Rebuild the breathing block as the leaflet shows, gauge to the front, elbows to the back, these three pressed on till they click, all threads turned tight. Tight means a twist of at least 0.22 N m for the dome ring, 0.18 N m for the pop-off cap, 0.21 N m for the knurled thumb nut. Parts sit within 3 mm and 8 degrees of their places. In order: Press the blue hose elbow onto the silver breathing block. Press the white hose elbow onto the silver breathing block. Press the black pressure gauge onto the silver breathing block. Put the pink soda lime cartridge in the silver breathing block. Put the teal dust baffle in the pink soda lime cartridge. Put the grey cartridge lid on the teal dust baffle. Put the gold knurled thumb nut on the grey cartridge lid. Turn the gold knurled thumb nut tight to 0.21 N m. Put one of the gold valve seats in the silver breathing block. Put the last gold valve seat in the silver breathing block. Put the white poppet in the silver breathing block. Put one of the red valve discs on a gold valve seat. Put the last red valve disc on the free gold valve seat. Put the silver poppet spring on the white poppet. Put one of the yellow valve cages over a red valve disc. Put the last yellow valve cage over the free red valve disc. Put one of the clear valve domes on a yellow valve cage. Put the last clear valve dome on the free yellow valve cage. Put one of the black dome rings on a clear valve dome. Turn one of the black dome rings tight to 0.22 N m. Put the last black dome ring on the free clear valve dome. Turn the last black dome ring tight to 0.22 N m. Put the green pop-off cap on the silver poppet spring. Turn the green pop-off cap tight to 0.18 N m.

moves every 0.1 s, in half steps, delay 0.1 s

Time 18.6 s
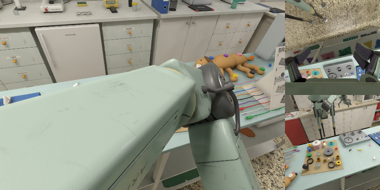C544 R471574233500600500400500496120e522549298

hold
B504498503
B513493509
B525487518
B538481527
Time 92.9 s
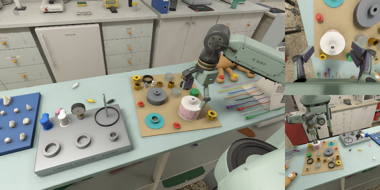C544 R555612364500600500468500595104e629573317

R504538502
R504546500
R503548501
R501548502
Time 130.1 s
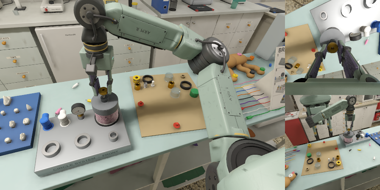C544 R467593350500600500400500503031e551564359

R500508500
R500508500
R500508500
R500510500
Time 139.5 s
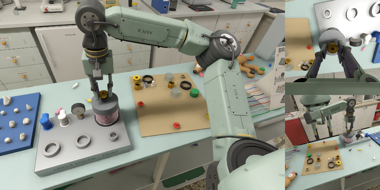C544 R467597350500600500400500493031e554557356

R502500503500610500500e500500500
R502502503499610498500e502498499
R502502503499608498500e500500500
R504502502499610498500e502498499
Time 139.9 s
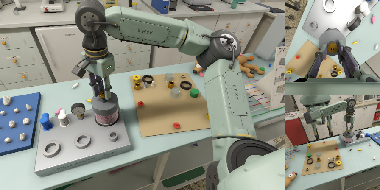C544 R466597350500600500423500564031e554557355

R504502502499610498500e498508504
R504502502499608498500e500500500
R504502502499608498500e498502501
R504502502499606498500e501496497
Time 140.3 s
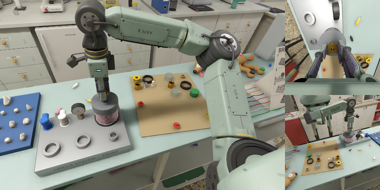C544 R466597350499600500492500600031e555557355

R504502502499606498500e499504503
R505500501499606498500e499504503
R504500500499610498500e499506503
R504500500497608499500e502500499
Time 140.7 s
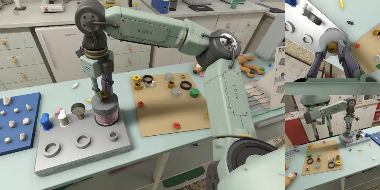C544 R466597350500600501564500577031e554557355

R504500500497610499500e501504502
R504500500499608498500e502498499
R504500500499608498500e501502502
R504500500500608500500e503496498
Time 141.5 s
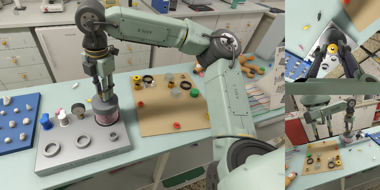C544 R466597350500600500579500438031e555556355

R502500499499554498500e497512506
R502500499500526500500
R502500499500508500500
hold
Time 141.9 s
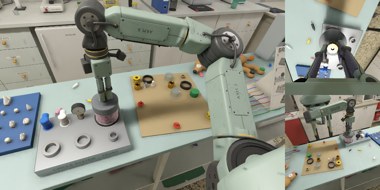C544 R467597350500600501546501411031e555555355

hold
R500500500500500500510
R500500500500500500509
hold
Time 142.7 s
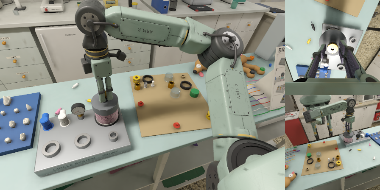C544 R467597350500600501547501412040e555555355

R500500500500420500500
R500500500500402500500e488540519
R500500500500394500500
R500500500500392500500
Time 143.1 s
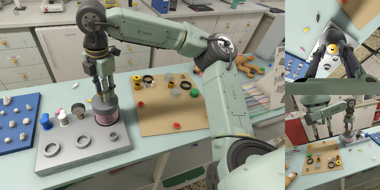C544 R467597350500600500585500448040e554561357

R500500500500394500500e494514506
R500500500500392500500
R500500500502394499500e501492497
R500502500502392499500
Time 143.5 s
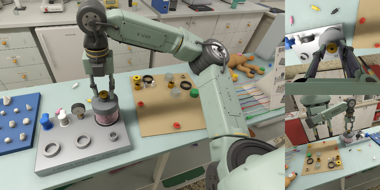C544 R467597350500600500597500523040e552566360

R500500500500392500500e502496499
R499500498498392501500e502500499
R500498500500394500500e503496498
R500500500500394500500e502498499
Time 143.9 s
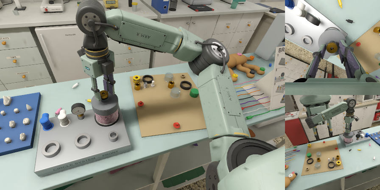C544 R467597350500600500552500585040e552565359

R500500500500392500500
R500500500500392500500e500500500
R500500500501392502500e502498499
R500500500501392502500e505490497
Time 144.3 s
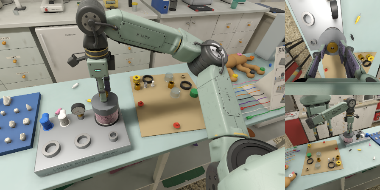C544 R467597350500600500478500598040e551566359

R500502500500394500500
R500500500500394500500e500500500
R500500500500392500500e500502500
R500498500500392500500e504490495
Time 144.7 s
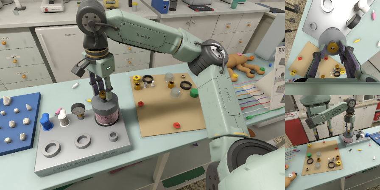C544 R467597350500600500416500554040e552566360

R500500500500394500500
R500500500500394500500e500500500
R500502500500394500500e502498499
R500500500501392502500e503492498
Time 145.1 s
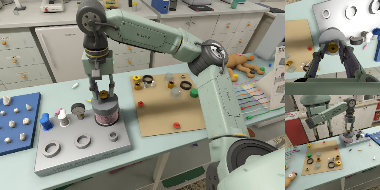C544 R467597350500600499402500479040e551566359

R500500500501392502500e500500500
R500500500500400500500
R500500500500418500500
R500500500500446500500
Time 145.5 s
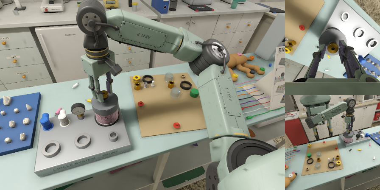C544 R467597350500600500444500417040e552566360

R500500500502474499500
R500500500502492499500
hold
R500500500500500500487
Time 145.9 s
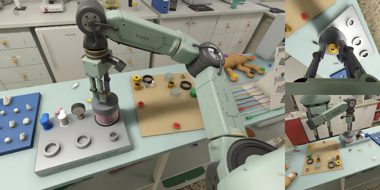C544 R467597350500600500466500406040e550569360

hold
R500500500
hold
hold
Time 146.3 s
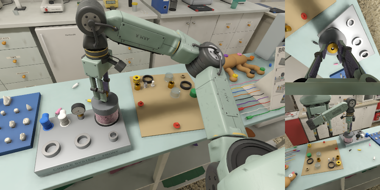C544 R467597350500600500466500406031e550569360

hold
R501500502500500500494
hold
R501500502500508500500
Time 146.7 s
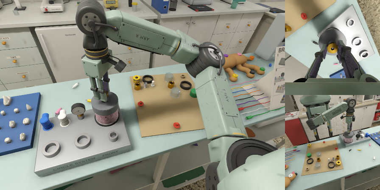C544 R467597350500600500466500406031e550569360

R501500502500528500500
R501500502500554500500
R501500502500582500500
R501500502500600500500e517462485
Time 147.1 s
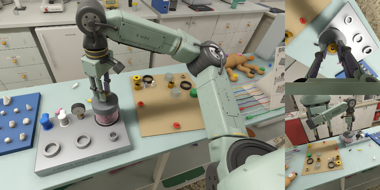C544 R467597350500600500449500414031e551567360

R501500502500608500500
R501500502500610500500
R501500502500610500500
R501500502500608500500e505486493
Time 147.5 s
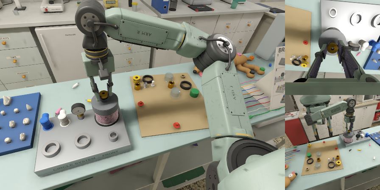C544 R467597350500600500404500472031e554559357

R501500502500610500500e503496498
R501500502500610500500e501502502
R501500502500610500500e503494498
R502500503500610500500e502500499
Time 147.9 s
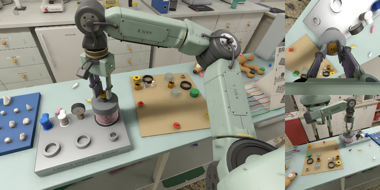C544 R466597350500600500411500546031e554557356

R504500502500608500500e499506503
R504500502500608500500e501504502
R504500502499610498500e500500500
R504500502499608498500e499498498
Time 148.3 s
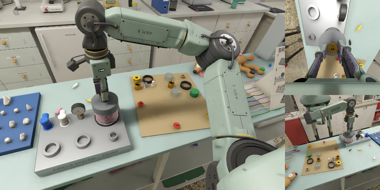C544 R466597350499600500470500595031e554557356

R504500502499608498500e500500500
R503500501499610498500e502498499
R503500501499610498500e500500500
R503500501499606498500e502498499
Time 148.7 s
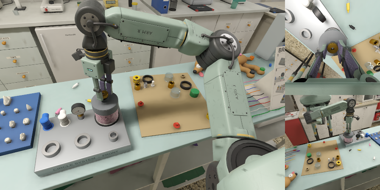C544 R466597350500600500546500589031e554557355

R503500501499606498500e500508504
R503500501500608500500e503500501
R503500501498610501500e501504502
R503500501498608501500e503496498
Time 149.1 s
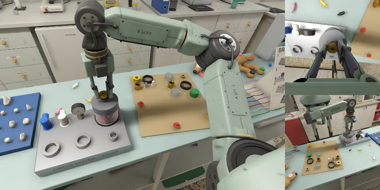C544 R466597350500600501595500531031e554557356

R503500501500608500500e501502502
R503500501500612500500e503496498
R503500501500610500500e501504502
R502500499500602500500e503496498
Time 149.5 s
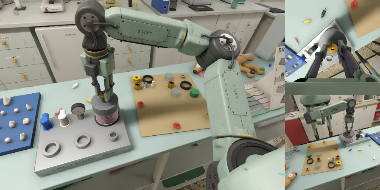C544 R466597350500600500590500456031e554557355

R502500499500582500500
R502500499500554500500
R502500499500528500500
hold
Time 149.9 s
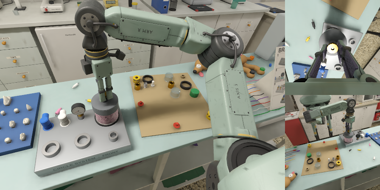C544 R467597350500600500550500414031e555555354

hold
R502500499500498500510
R502500499500498500509
hold
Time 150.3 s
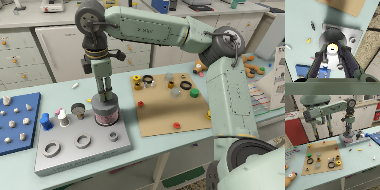C544 R467597350500600500547500412032e555554354

hold
hold
R500500500500484500500
R500500500500460500500
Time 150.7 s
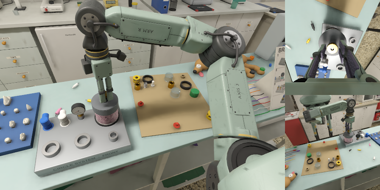C544 R467597350500600500547500412040e555554354

R498500501500432500500
R498500501500408500500e488540519
R500500500500398500500
R500502500500392500500
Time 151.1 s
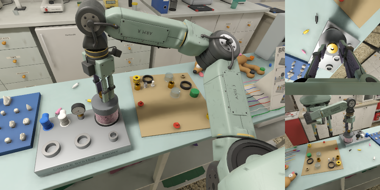C544 R467597350500600500581500441040e554559357

R500500500500394500500
R500500500500394500500e496512505
R500500500500394500500
R500500500500396500500e500498500
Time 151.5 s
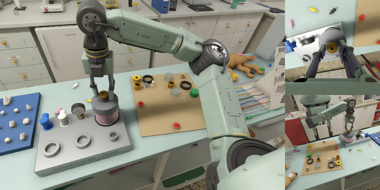C544 R467597350500600500599500516040e552565359

R500502500500394500500e500500500
R500500500503394501500e503492498
R500500500500394500500e500500500
R500498500500394500500e498502501
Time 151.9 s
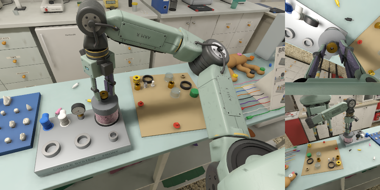C544 R467597350500600500560500580040e552565359

R500500500500392500500e500502500
R500500500500394500500
R500500500500392500500e502498499
R500502500500392500500e502498499
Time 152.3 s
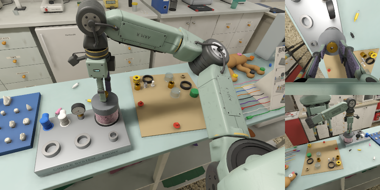C544 R467597350500600500487500599040e551566360

R502500499500394500500e505490497
R499500498500394500500
R500500500501392502500e502498499
R500502500500394500500e500502500
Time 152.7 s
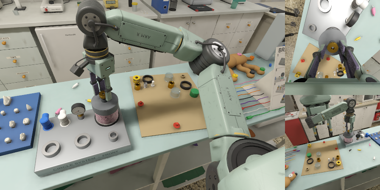C544 R467597350500600500421500561040e552566359

R501498502500394500500e502492496
R500498500500394500500e500498500
R500500500500392500500e498502501
R500502500500394500500e498502501
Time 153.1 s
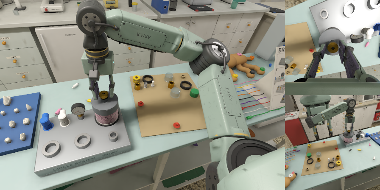C544 R467597350500600500401500488040e552565359

R500500500500392500500e502498499
R500498500501394502500e503494498
R500500500500410500500
R500502500500432500500
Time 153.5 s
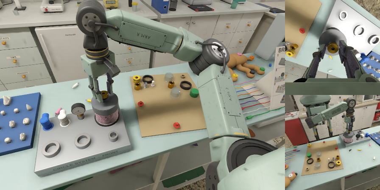C544 R467597350500600500437500422040e552565359

R498502501500460500500
R500500500
hold
R500500500500500500487
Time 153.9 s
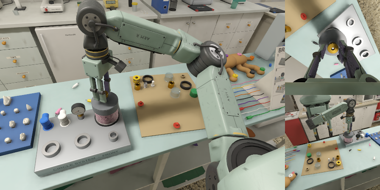C544 R467597350500600500465500406040e551568360

hold
hold
hold
hold
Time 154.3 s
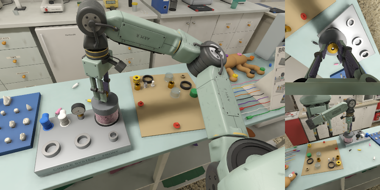C544 R467597350500600500466500406031e551568360

hold
R501500502500502500494
R501500502500518500500
R501500502500540500500
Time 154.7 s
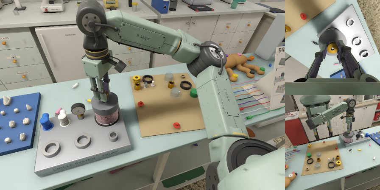C544 R467597350500600500465500406031e551568360

R501500502500568500500
R501500502500592500500e514462485
R501500502500604500500
R501500502500610500500
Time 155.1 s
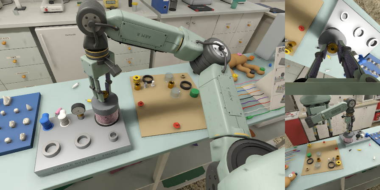C544 R467597350500600500429499430031e553563358

R501500502501608497500e505470485
R501500502499610498500e500486493
R501500502499608498500e501494497
R501500502499610498500e499496498
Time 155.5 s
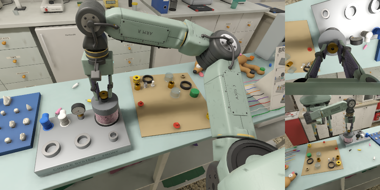C544 R466598350500600500400500500031e555558356

R502500503501610497500e499496498
R502500503501610497500e499498498
R502500503499610498500e498506504
R504500502499608498500e498500501
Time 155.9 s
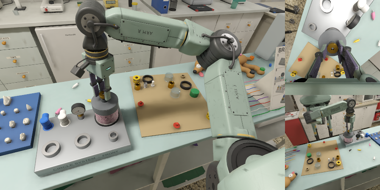C544 R466598350499600500429500571030e555557355

R504500502499608498500e498502501
R504500502499608498500e499496498
R504500502499608498500e498502501
R503500501499608498500e501496497
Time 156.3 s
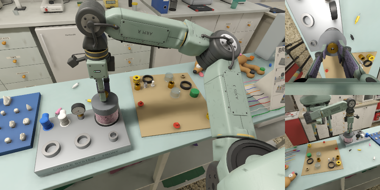C544 R466598350499600500500500600030e555557356

R503500501499608498500e500502500
R503500501499608498500e500500500
R503500501497608499500e500508504
R503500501497610499500e502498499
